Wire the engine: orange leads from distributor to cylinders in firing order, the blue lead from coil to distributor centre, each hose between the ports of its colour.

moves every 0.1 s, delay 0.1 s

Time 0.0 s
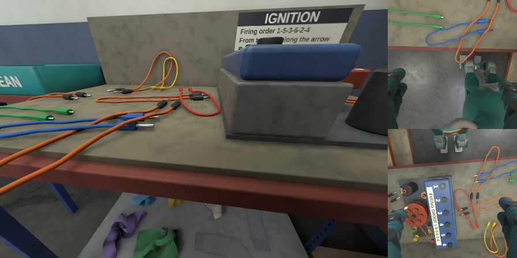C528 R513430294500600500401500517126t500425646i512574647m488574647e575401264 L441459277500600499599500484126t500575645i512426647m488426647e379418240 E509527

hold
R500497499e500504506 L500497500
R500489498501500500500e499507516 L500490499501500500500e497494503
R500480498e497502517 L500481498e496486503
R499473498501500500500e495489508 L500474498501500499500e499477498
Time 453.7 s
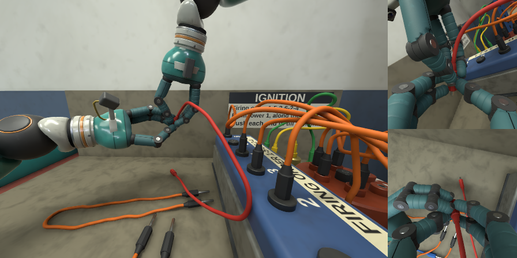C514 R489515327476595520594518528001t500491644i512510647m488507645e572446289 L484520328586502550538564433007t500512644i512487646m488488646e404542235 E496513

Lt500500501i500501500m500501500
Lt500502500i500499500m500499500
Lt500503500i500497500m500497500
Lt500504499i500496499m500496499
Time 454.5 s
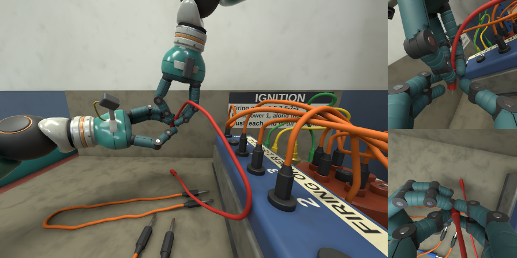C514 R489515327476595520594518528000t500491644i512509647m488507645e572446289 L484520328586502550538564433021t500520644i512480647m488481646e404542235 E496513

hold
Ri500478488 Li500501500m500499500
Lt500501500
L496500497
L488500492
L482500489
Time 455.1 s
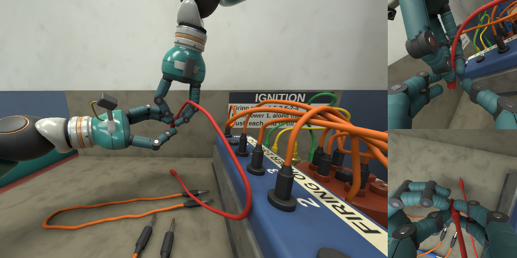C514 R489515327476595520594518528000t500491644i512509647m488507645e572446289 L483520327586502550538563433026t500522645i512479647m488479647e404542234 E496513

L480500489
L484499491
hold
hold
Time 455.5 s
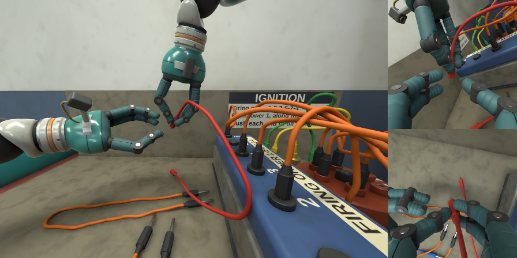C514 R489515327476595520594518528000t500491644i512509647m488507645e572446289 L476520323586502550538563433026t500522645i512479647m488479647e399542228 E496513

L500500500
hold
R503497499 L498500500500500501500t500498499i500502499m500502499
R508492498 L495500499500500504500t500495499i500505499m500505499
R515484497 L496500500500501511500t500498500i500502500m500502500
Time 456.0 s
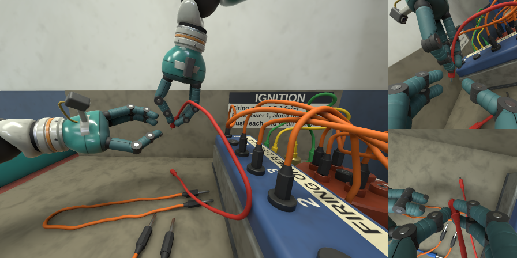C514 R490514327476595520594518528000t500491644i512509647m488507645e573446289 L475520323586502550538564433025t500522645i512479647m488479647e399542228 E496513

R523476495 L500501504500502520500t500495499i500504499m500504499
R528472494 L503501509499503529500t500502501i500498501m500498501
R529472494 L504501512499504535500
R525476495 L504501513498506537500
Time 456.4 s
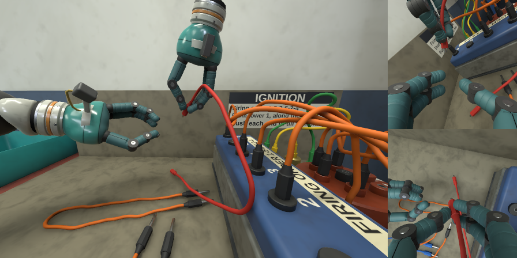C514 R500504325475595521594518528000t500491644i512509647m488507645e585440284 L475520325583532547512572431019t500518645i512482646m488482646e389525242 E496513

R518483497 L505502514497509538500i500499500
R510490498e507494494 L506502515496511538500m500499500
Re502496497 L506502516495513537500
L507502515493514535500
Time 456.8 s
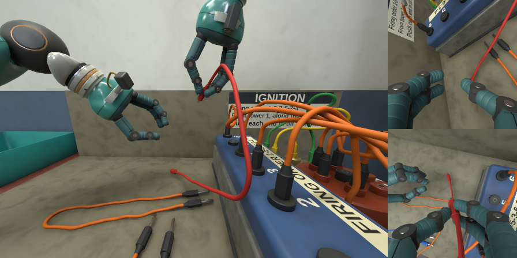C514 R507497323475595520594518528000t500491644i512509647m488507645e589438281 L476522330563569536469564430023t500521645i512480647m488480647e392508259 E496513

L508504515491516534500
L509508516490517533500
L510513517489517532500
Rt500521489i500477488m500485493 L509520516489514526500
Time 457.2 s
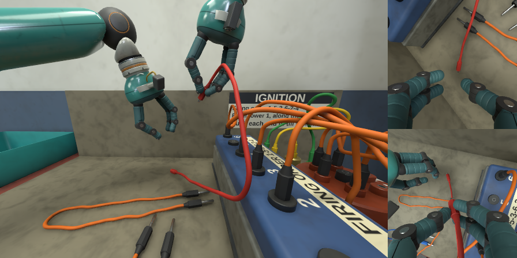C514 R507497323476595520594518528000t500491644i512509647m488507645e589438281 L479525337526595514429529436023t500521645i512480647m488480647e412490278 E496513

L507529513493509516500
L504533509497505508500
L501526506499501503500
L501515504
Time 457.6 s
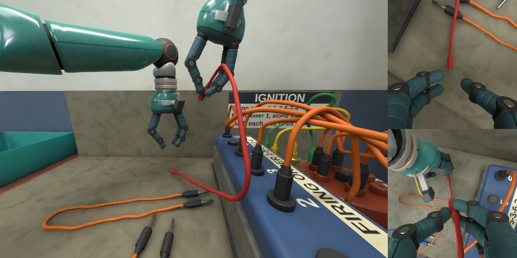C514 R507497323476595520594518528000t500491644i512509647m488507645e589438281 L481538342500600500415500447023t500521645i512480647m488480647e435486285 E496513

L501507502
hold
hold
hold
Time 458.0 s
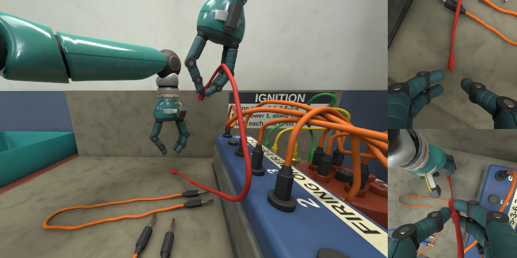C514 R507497323476595520594518528000t500491644i512509647m488507645e589438281 L481540343500600500416500446023t500521645i512480647m488480647e435487284 E496513

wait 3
R500501501
hold
R500500500
hold
hold
B496504500
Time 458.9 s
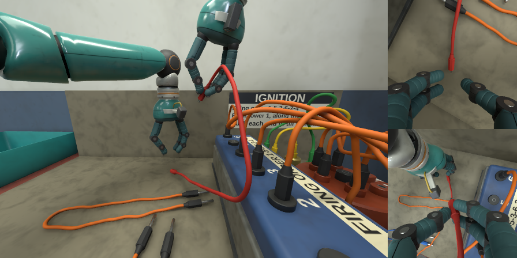C514 R507497323476595520594518528000t500491644i512509647m488507645e589438281 L481540343500600500416500446023t500521645i512480647m488480647e435487284 E496513

B489511500
B484516500
B486514500
B493507500
